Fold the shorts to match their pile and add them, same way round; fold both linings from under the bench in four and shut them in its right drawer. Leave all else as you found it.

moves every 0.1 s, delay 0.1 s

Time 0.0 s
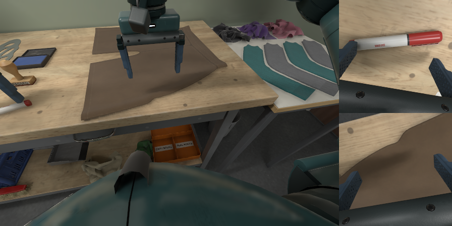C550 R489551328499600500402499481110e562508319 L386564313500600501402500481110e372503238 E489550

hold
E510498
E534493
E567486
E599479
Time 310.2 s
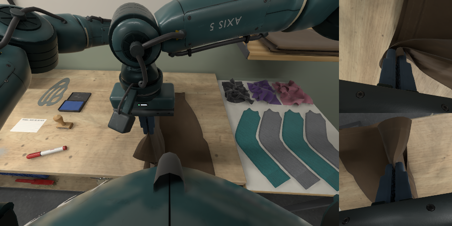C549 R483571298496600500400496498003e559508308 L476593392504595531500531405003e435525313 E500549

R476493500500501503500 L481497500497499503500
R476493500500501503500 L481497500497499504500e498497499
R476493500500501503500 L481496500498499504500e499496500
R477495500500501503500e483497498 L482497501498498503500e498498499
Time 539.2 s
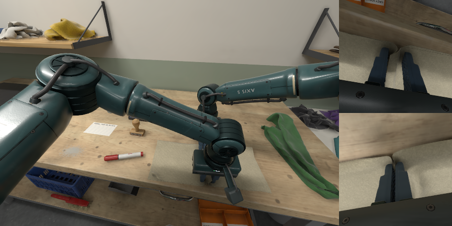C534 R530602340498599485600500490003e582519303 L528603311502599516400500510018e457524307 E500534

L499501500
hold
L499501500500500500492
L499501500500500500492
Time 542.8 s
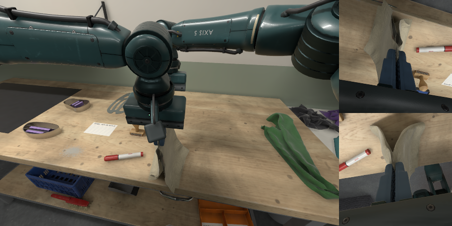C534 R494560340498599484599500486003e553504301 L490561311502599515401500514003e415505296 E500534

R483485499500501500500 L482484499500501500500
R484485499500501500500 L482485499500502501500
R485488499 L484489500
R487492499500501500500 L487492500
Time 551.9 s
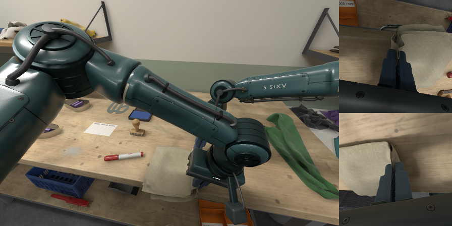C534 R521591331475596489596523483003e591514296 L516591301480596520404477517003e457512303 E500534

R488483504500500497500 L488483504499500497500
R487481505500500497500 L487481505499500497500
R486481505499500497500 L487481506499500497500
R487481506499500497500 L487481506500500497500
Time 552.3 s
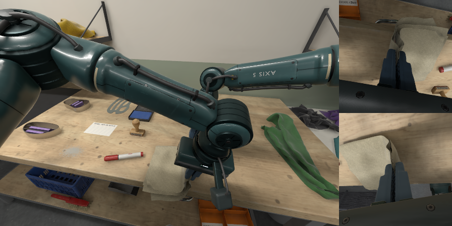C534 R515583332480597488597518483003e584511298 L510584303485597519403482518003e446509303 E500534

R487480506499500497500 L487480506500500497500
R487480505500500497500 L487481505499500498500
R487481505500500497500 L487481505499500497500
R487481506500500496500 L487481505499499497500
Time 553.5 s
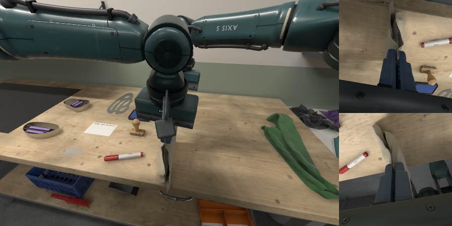C534 R503558341492599486597504475003e562502299 L496559312500599516403496525003e420504298 E500534

R498491503500502499500 L496490505
hold
hold
hold
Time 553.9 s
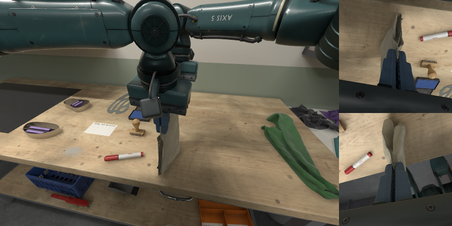C534 R502554342493599486596503472003e560502299 L494555314502599516404497528003e419504297 E500534

hold
hold
R499493504499502499500 L497493503500502498500
R498486507499505498500 L494486508499505497500
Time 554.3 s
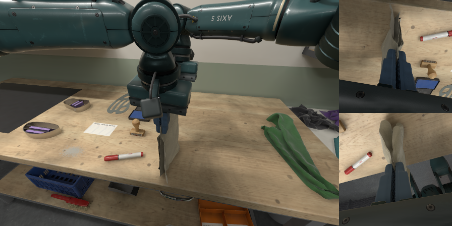C534 R502554342493599486596502472003e559502299 L494555314502599516404497528003e418504297 E500534

R501489508500510498500 L493489513499509498500
R506495508500514499500 L495496516500514500500
R509498508500516500500e503497498 L497499518500516500500
R509499508500516500500e504496497 L497499519500516500500
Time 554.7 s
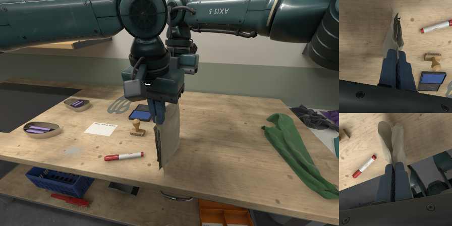C534 R504550346493599486590500457003e558501299 L491551320507599514410500543003e415507298 E500534

R508499508500516500500 L496499519500516500500
R509499508500516500500 L496499518500516500500
R509499509500516500500 L497499518500516500500
R509499509500516500500 L497499518500516500500e500505502
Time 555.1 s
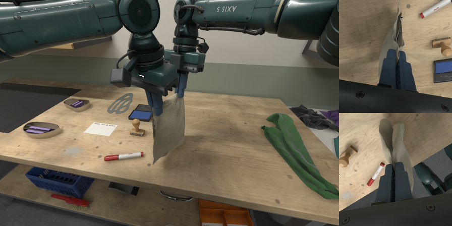C534 R507550349490599488577500436003e560500298 L490551328510599512423500564003e414511299 E500534

R509500508500516500500 L496499518500516500500e501504502
R509499507500516500500 L496499518500516500500
R508499508501516500500 L496499518500516500500
R508499509501516500500 L497499518500516500500
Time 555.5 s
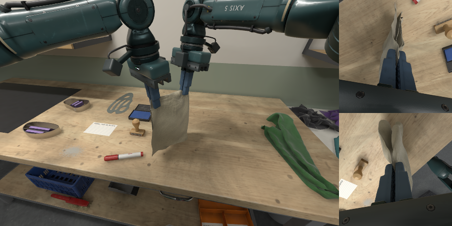C534 R511549353487599490559500419003e562500298 L488550336513599509441500580003e415513301 E500534

R508499509500515500500 L499500520500516500500
R507500509500515500500 L502501523500516500500
R505502509500515500500 L503501524500516500500
R505501509500515500500 L503501524501515500500
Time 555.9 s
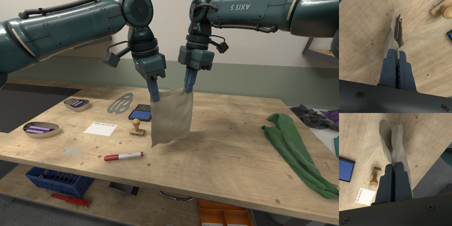C534 R514549357485599494539500408003e563500298 L488550345514599505462501592003e420516304 E500534

R505501508500515500500 L503501524501515500500
R506501509500516500500e503504502 L504501524500515500500
R506501509500516500500e503504503 L504500525500515500500
R506501509500515500500 L504501524501516500500
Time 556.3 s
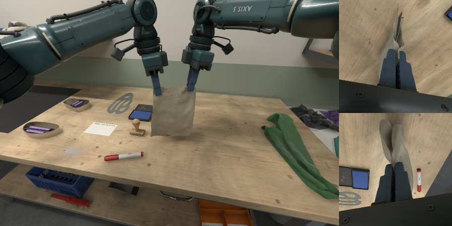C534 R517550361484599497516500401003e564501298 L489550356515599502483500599003e430518306 E500534

R505501509501515500500 L503501524501516500500
R505501509500515500500 L503501524500515500500
R505501508500513500500 L503500521500513500500
R504501507500511500500e502504502 L503500519501512500500
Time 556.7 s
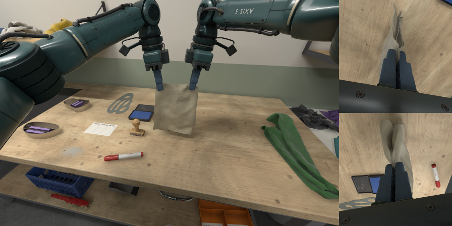C534 R519550364484599501494500400003e564502299 L491551366516599499506500600003e444519308 E500534

R504500505500509500500e503505503 L502500515501510500500
R503500503500506500500e502503502 L501500508
hold
hold
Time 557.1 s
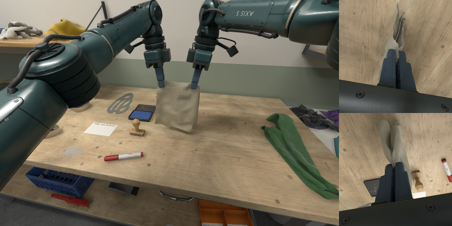C534 R520551366484599503482500402003e564503300 L491551371515599497517500599003e456519306 E500534

L500500500500501500500
R500500500
hold
hold
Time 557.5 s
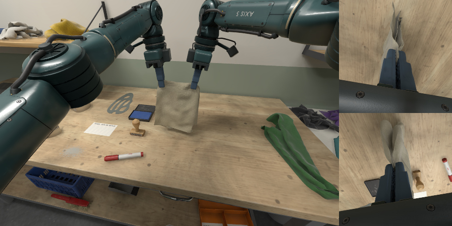C534 R520551366484599503482500402003e564503300 L491551371515599497518500598003e456519306 E500534

hold
hold
hold
hold
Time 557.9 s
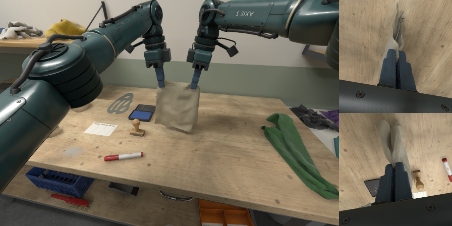C534 R520550366484599503482500402003e564503300 L491551371515599497518500598003e456519306 E500534

hold
hold
hold
hold
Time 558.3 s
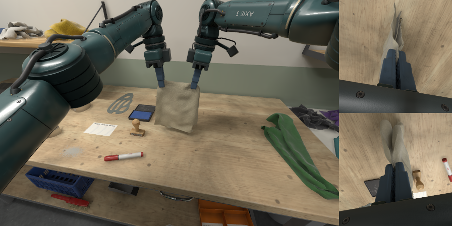C534 R520551366484599503482500402003e564503300 L491551371515599497518500598003e456519306 E500534

hold
hold
hold
hold
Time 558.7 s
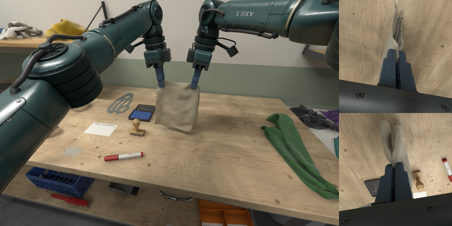C534 R520551366484599503482500402003e564503300 L491551371515599497518500598003e456519306 E500534

hold
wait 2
Re503505502
Re506511505
R500501500e508515507
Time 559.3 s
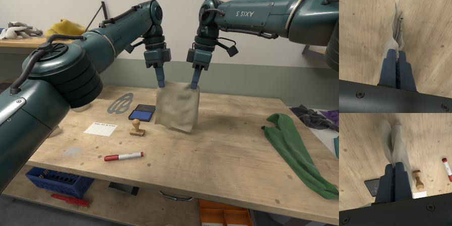C534 R520550366484599503482500402003e565504300 L491551371515599497518500598003e457519306 E500534

Re507516508
Re506517508
R499500500e505518507
Re503518507
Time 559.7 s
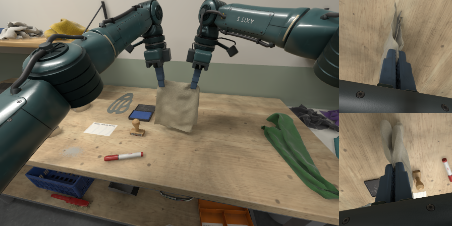C534 R520550366484599503482500402003e568511303 L491551371515599498518500598003e457519306 E500534

Re502518507
Re501518506
Re499518506
Re497518506
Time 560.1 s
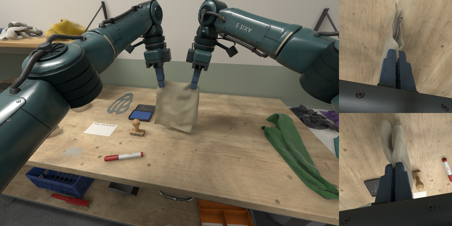C534 R520550366484599503482500402003e569520306 L491551371515599497518500598003e457519306 E500534

R499500499e496518506
Re494518506
R499503500 L500503500
R500509501 L500508501
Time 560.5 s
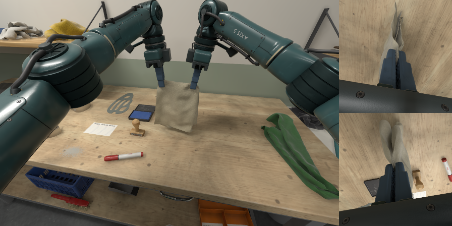C534 R520550366484599503482500402003e567527308 L491551371515599497518500598003e456520306 E500534

R500512501 L499512502
R500514501 L500514501
R500513497 L500513498
R499510492501500500500 L499510492501500500500
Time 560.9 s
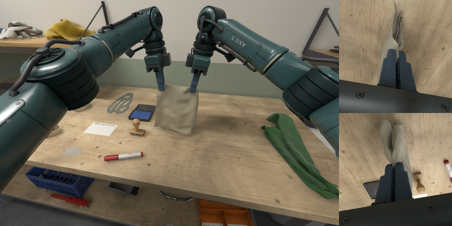C534 R520556367485599503482500402003e569530309 L491556372515599497518500598003e451522308 E500534

R498508487 L497509487502500500500e462501504
R497508486501499500500 L497508486502500499500
R497508486502500500500 L497508486501500499500
R498509486 L498509486501500499500
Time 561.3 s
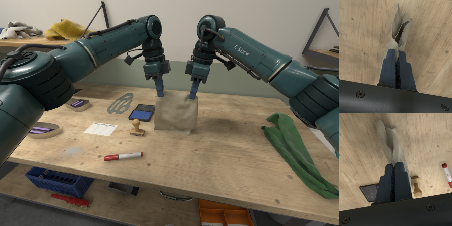C534 R519559361485599505483503402003e576534308 L490560366516599500518497598003e436524309 E500534

R498509486501500500500 L498509486
R497508486501499500500 L497508486501500500500
R497509486501500500500 L497509486502500500500
R498511487501500500500 L497511487
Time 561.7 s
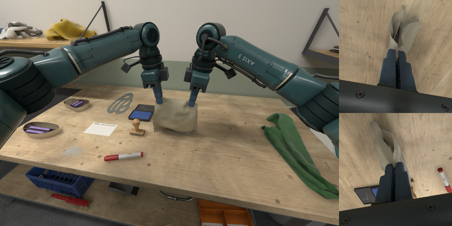C534 R518563356485599507483505402003e579537307 L489564361516599502517495598003e429525308 E500534

R498513487501500500500 L497513487501501499500
R498513486501500500500 L497513487
R497513486501500500500 L498513486501500500500e485502496
R497513486501500500500 L498513486501500500500
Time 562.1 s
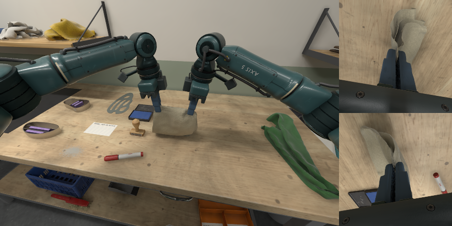C534 R517569349485598510482507402003e584541305 L488570354517598504518493598003e420528307 E500534

R498513486501500500500 L497513487501500500500
R498512487501500499500 L497513487501500500500
R498513487501500499500 L498513487501500500500
R497513486501499500500 L498513487501500500500
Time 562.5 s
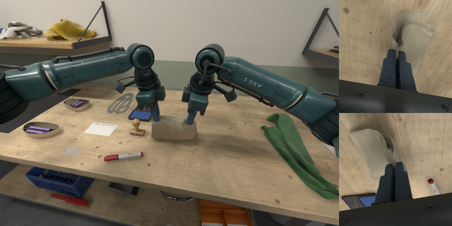C534 R516575344486598512482509402003e587544304 L487575348517598506518491598003e415530305 E500534

R498513487 L497513487501500500500
R498513489501500500500 L498513489501500499500
R498513490502500500500 L498514490502500499500
R498514490 L498514490
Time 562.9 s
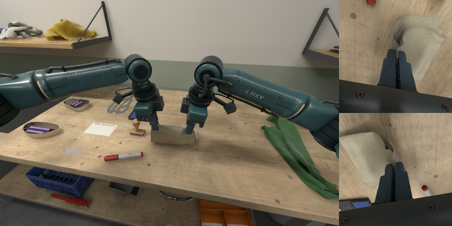C534 R515580338486598514483511402003e589548303 L486581343518598508517489598003e410533304 E500534

R498514490501500500500e500518498 L498514490501501500500
R498513490501500500500e494532498 L498513491501501500500
R498513490501500500500e492539496 L498513491502500500500
R498514491e491537495 L498514490
